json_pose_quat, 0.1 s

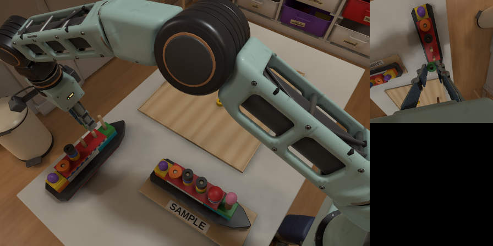R 682 86 185, 0 -10 -99, 100 4 -1, 27. Base. Camera 218 230 767, 35 -42 -83, -79 -61 -2
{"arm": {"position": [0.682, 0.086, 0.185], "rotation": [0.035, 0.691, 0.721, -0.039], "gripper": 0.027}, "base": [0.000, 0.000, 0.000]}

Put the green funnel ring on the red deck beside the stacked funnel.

{"arm": {"position": [0.691, 0.116, 0.173], "rotation": [0.036, 0.691, 0.721, -0.036], "gripper": 0.014}}
